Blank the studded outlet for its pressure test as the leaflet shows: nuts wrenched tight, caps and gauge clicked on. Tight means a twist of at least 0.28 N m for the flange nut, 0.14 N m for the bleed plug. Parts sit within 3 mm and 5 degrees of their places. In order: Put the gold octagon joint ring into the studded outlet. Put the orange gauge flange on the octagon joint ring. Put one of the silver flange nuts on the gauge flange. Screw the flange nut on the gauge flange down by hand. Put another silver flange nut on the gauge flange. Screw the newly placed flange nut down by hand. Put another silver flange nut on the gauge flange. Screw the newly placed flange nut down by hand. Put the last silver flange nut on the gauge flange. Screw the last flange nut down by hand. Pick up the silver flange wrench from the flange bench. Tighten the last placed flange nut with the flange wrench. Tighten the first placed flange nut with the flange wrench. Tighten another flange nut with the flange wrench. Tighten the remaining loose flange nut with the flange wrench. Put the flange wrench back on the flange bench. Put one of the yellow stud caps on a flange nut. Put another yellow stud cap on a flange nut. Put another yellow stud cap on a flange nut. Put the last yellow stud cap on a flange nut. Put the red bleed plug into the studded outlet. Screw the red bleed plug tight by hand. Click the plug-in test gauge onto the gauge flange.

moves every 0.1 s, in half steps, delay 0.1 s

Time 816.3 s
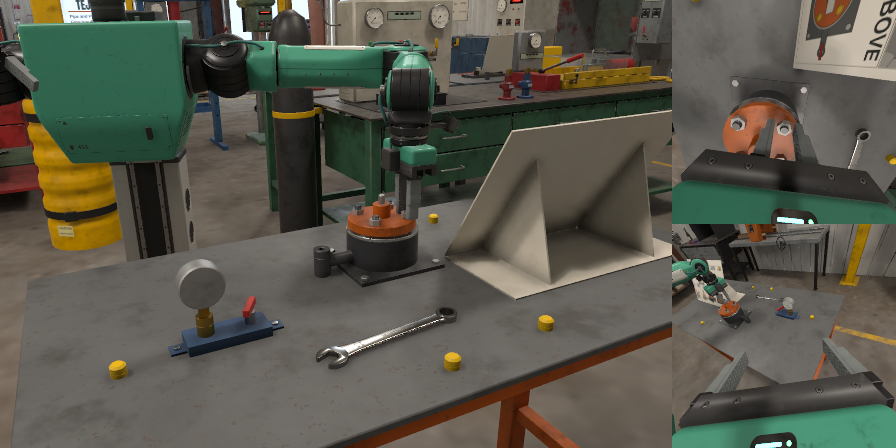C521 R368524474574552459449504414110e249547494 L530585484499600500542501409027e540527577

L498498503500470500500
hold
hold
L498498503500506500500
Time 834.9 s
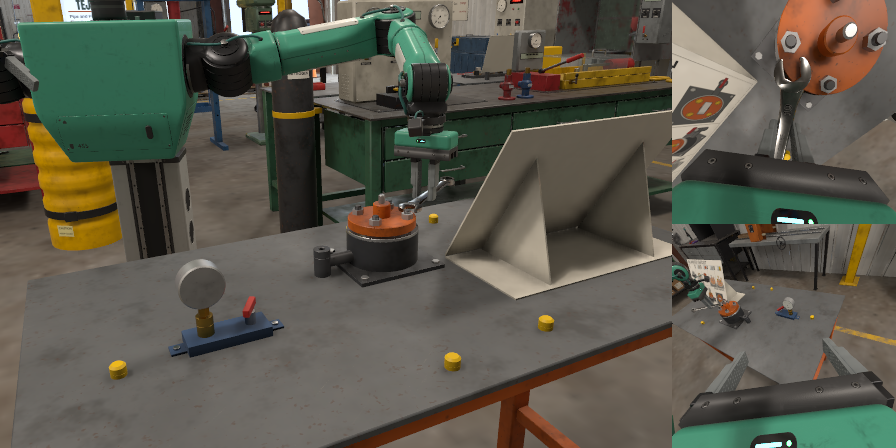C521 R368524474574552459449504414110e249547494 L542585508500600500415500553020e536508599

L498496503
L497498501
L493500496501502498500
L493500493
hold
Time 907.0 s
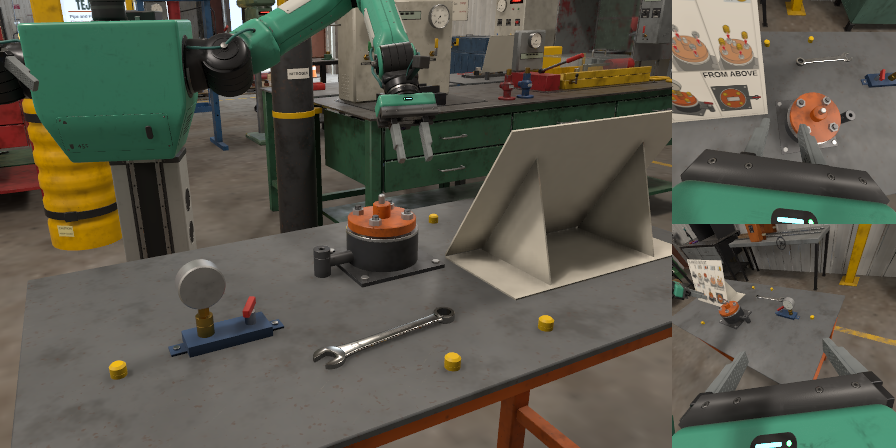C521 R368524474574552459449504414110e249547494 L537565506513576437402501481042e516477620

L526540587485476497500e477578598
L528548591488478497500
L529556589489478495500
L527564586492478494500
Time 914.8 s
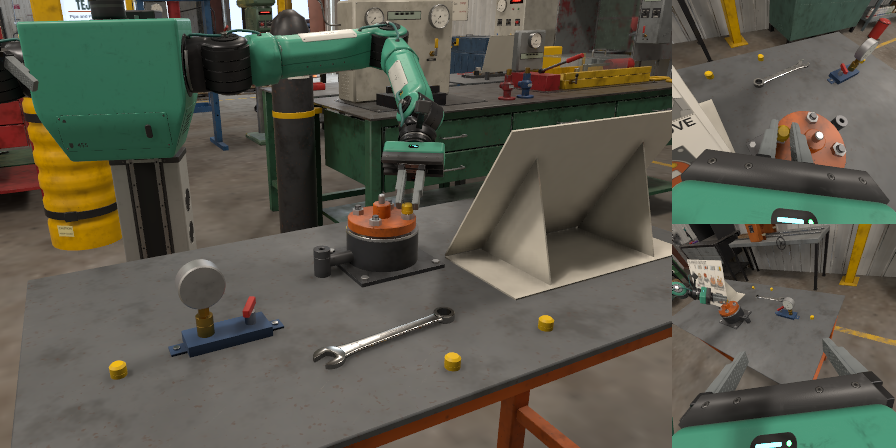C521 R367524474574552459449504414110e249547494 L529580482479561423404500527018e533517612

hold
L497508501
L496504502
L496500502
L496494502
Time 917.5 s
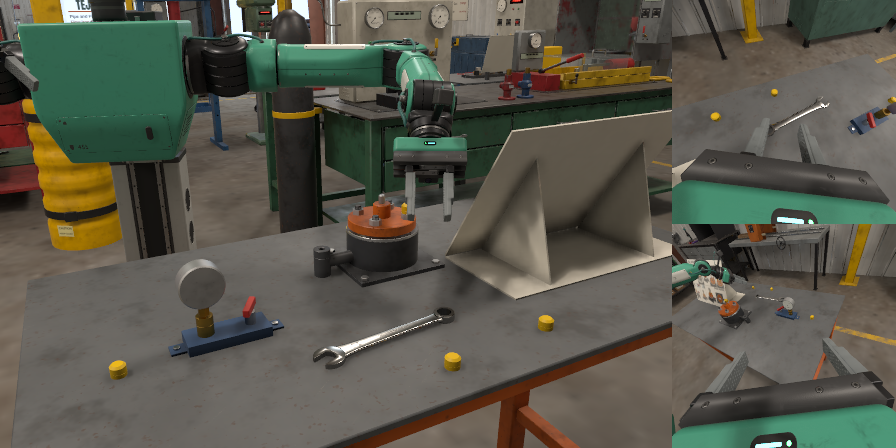C521 R368524474574552459449504414110e249547494 L533572439490568427401500513042e540526575

L507542394504488498500
L505552402502490497500
L503560417501492498500
L504554433501494498500
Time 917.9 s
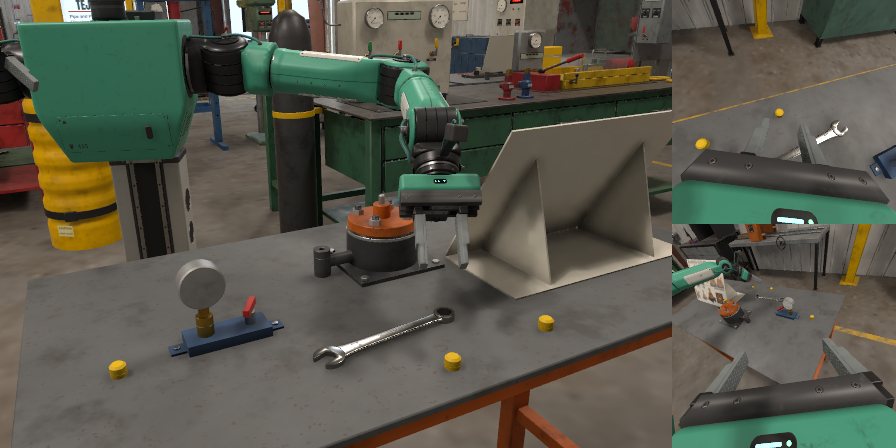C521 R368525474574553459449504414110e249547494 L534582416496570429400500505042e536533551

L504542452501496498500
L501530469
L501514488
L498502499500498500500
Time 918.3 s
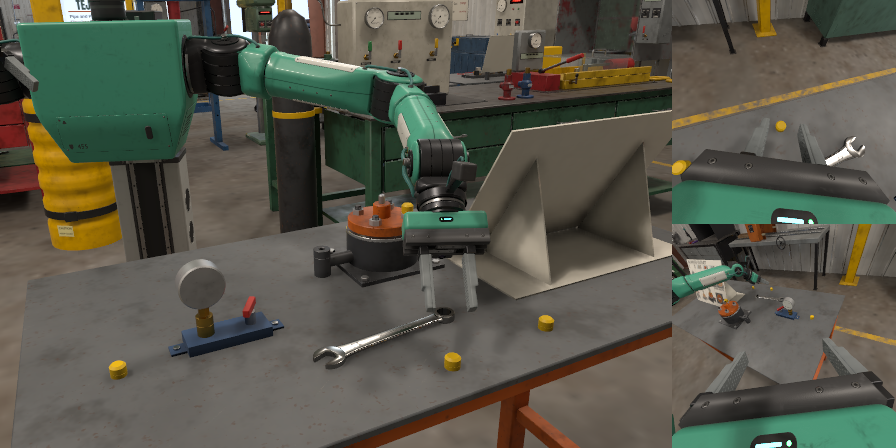C521 R368525474574552459449504414110e249547494 L534591407498571429400500503042e531539539

hold
L499496502
L500500500
L499514494
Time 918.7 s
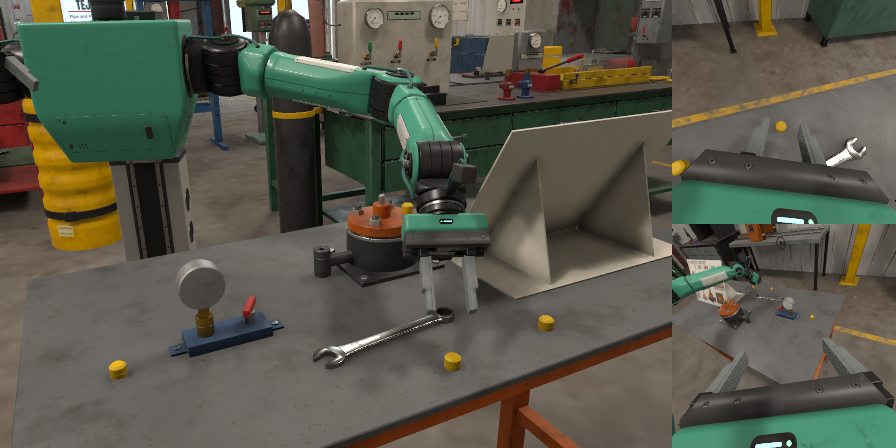C521 R368524474574552459449504414110e249547494 L535591406498571429400500502042e531539538

L499528487
L498538482
L498540482
L497534486
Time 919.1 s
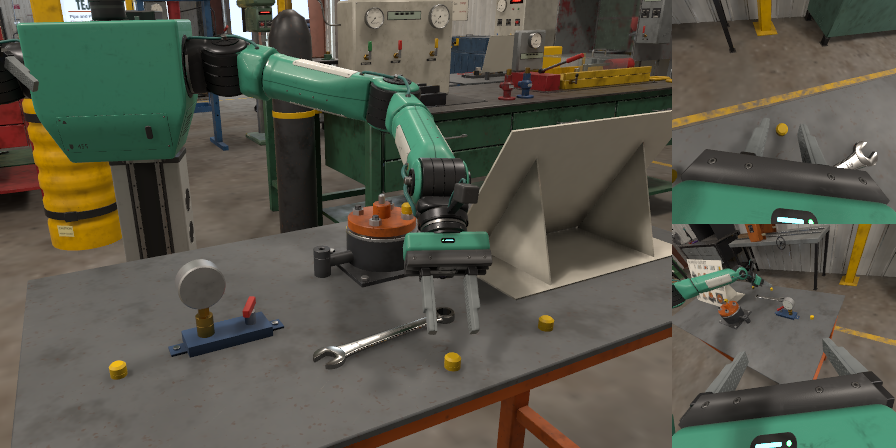C521 R368524474574552459449504414110e249547494 L535598403498571429400500503042e529542535

L499524490
L498520492
L497518493
hold
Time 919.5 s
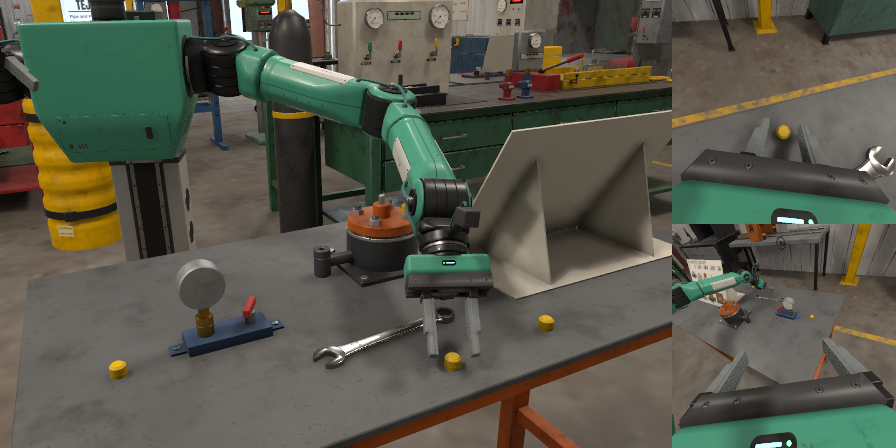C521 R368524474574552459449504414110e249547494 L535604401498571429400500503042e526545531

L497500501
hold
hold
L499496502500500500460
L499496502500500500460
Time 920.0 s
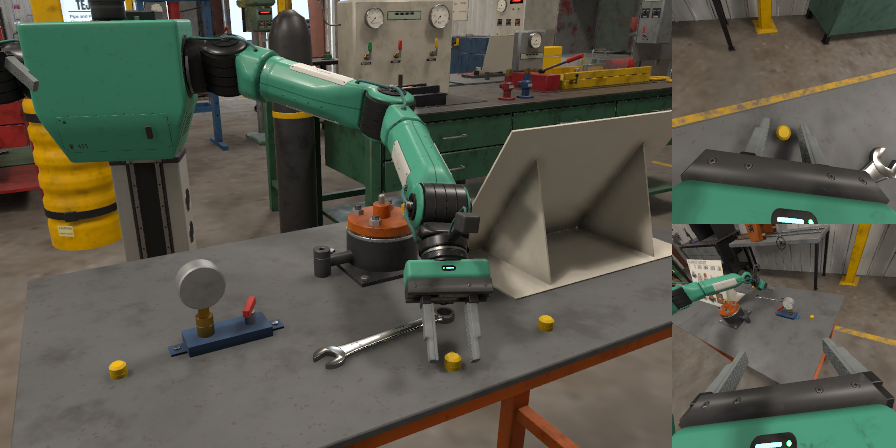C521 R368524474574552459449504414110e249547494 L535605400498571429400500502042e526546530

L497496501498500499471
hold
L498486503
L497466505
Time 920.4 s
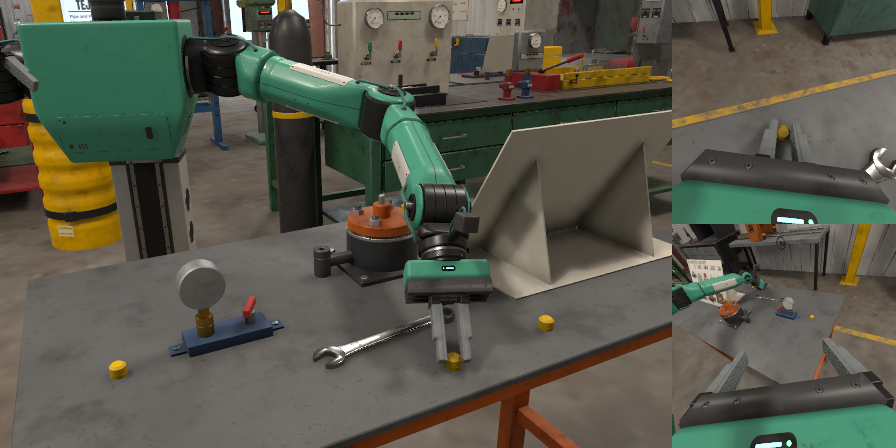C521 R368524474574552459449504414110e249547494 L535605400499570429400500503019e526546530

L493448514e513470509
L488436528e521464526
L484422545
L479410560502502501500
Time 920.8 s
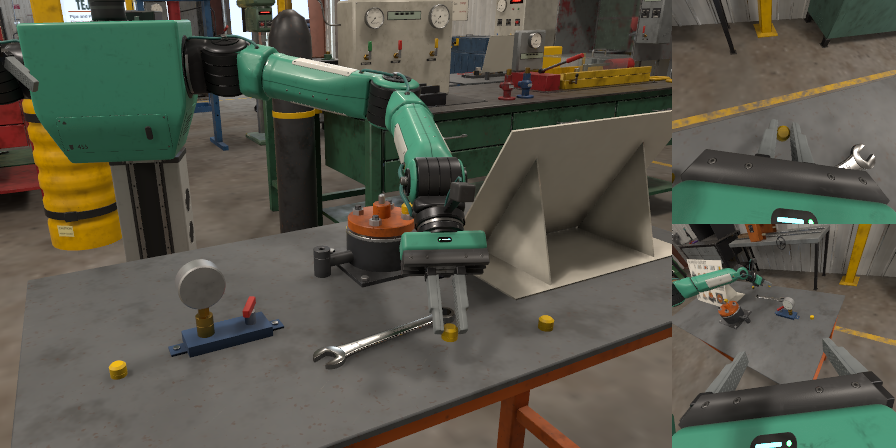C521 R368525473574552459449504414110e249547494 L533594404499570429400501502019e529540534

L474406574
L469412585
L464428594
L461446604500502500500
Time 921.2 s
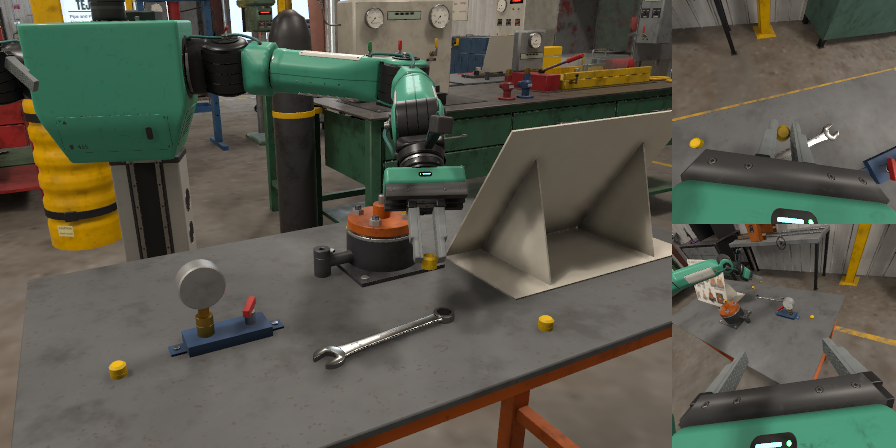C521 R368524474574552459449504414110e249547494 L528576420498571429400501503019e536532550

L460464610
L458478616
L455492617
L456502615502504501500
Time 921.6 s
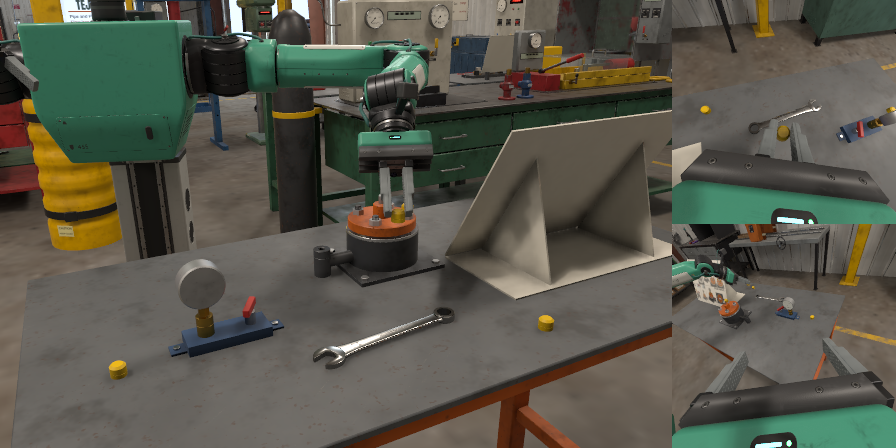C521 R368524474574552459449504414110e249547494 L521569441498570429400501503019e540527571

L458508616
L457514618
L459518612e483476597
L461520604500502500500e477478588
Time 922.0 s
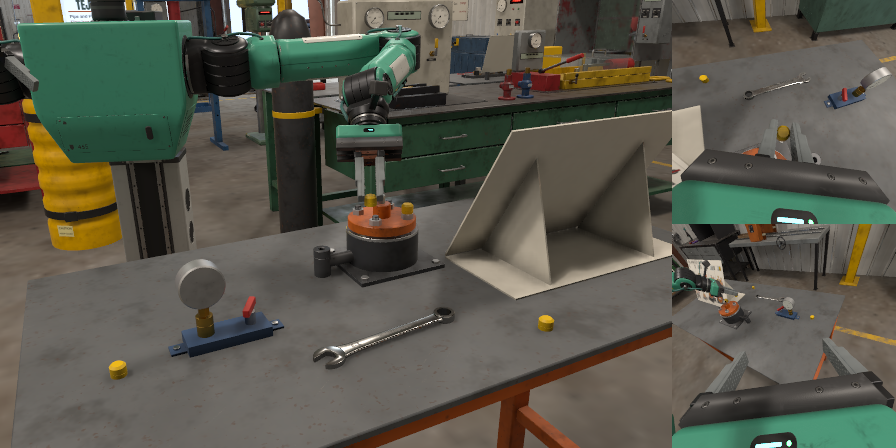C521 R368524474574552459449504414110e249547494 L513571465497571429400501504019e538520594

L468518584
L479518560
L487508534
hold
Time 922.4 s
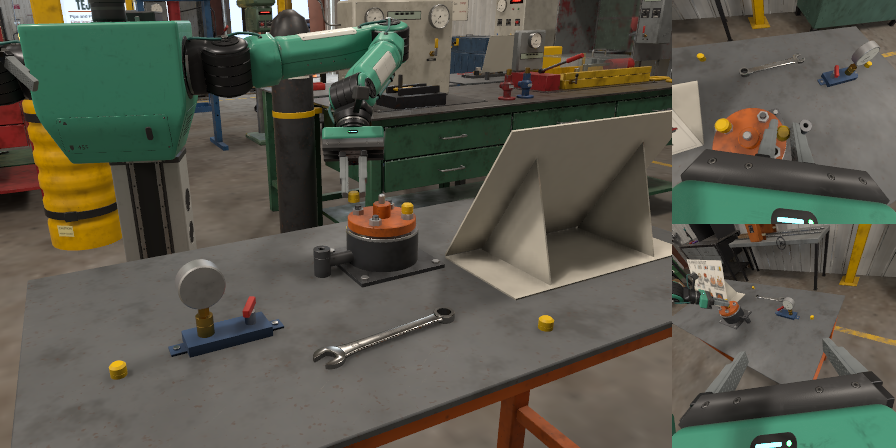C521 R368524474574552459449504414110e249547494 L506575484497570429400501505019e534515609

L497500505
hold
L499498502
L507498493
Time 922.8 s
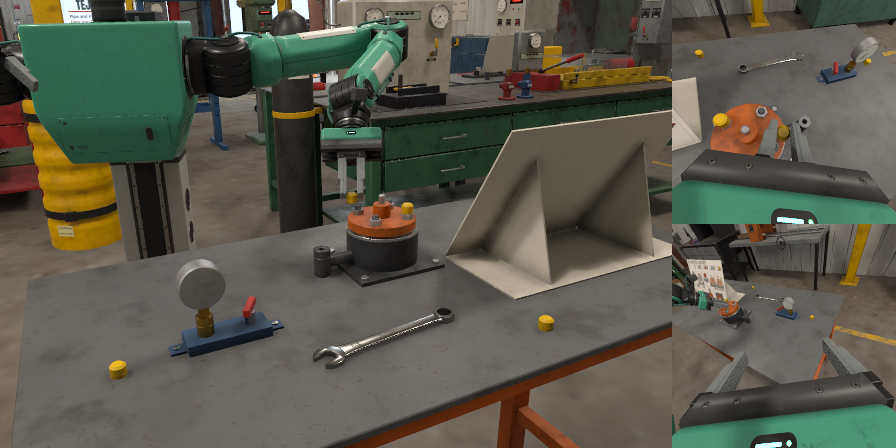C521 R368524474574552459449504414110e249547494 L506575485497571429400500505019e533514611

L521500480
L532502466
L537502460
L533502465
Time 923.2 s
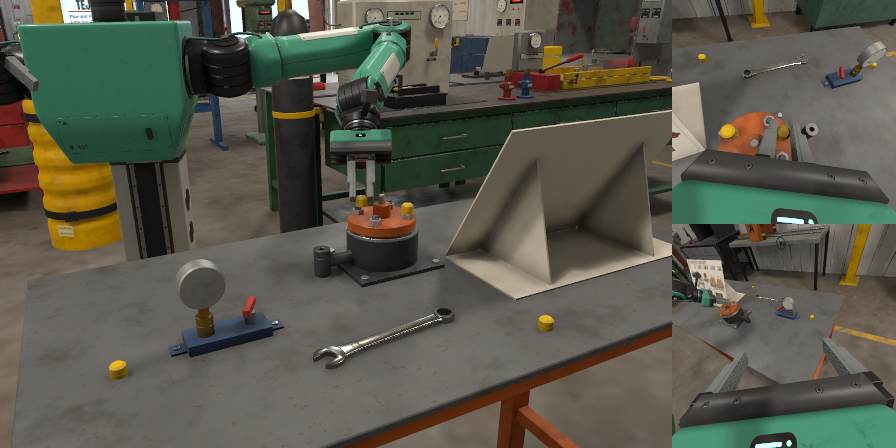C521 R368524474574552459449504414110e249547494 L511576480496571429400500505019e534515607

L523506477
L513510487
L503512495
L500512500
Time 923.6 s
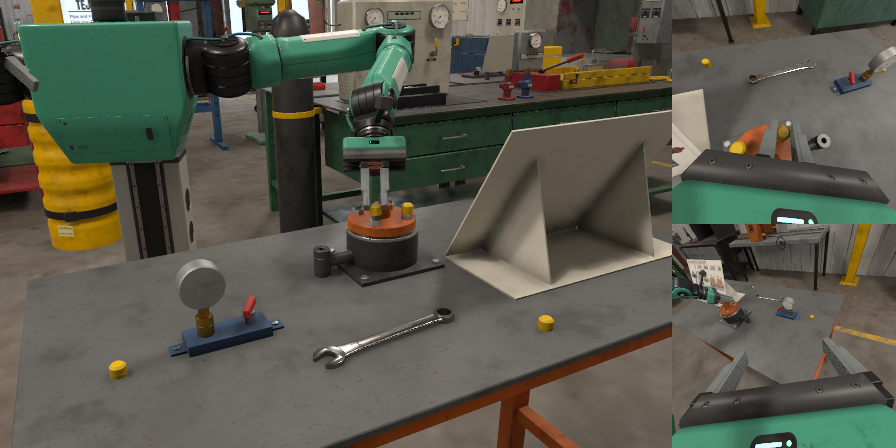C521 R368524474574552459449504414110e249547494 L515578474497571429400500505019e536517602

L498510503
L498510503
L498514503
L498516503
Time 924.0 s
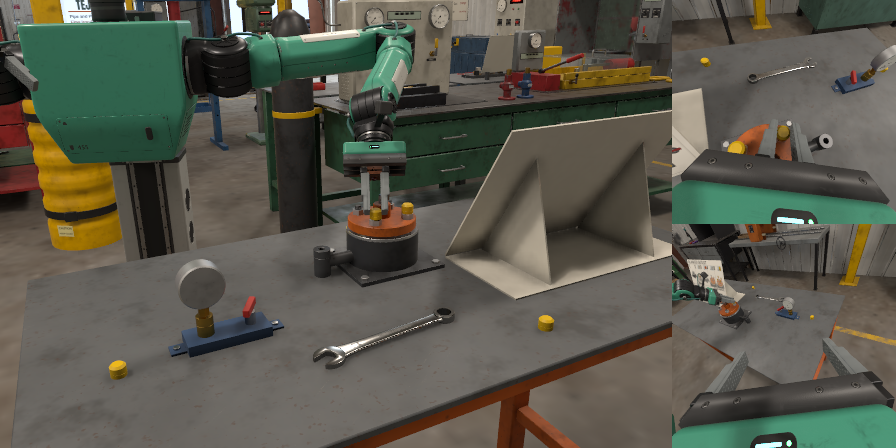C521 R368524474574552459449504414110e249547494 L515580474497570429400501505019e536517602

hold
L499512502
L499508502
L499504502
L499498502
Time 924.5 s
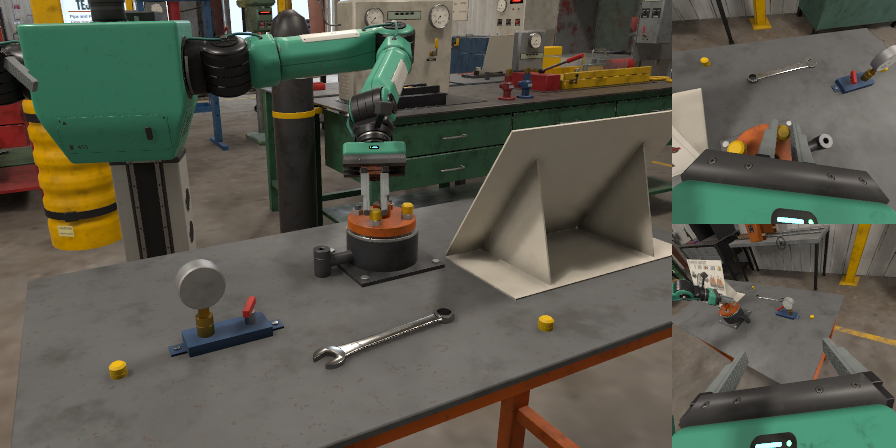C521 R367525474574552459449504414110e249547494 L515580474497570429400500505019e536517602

L499496502
hold
hold
L499498502
L499500502500500500511
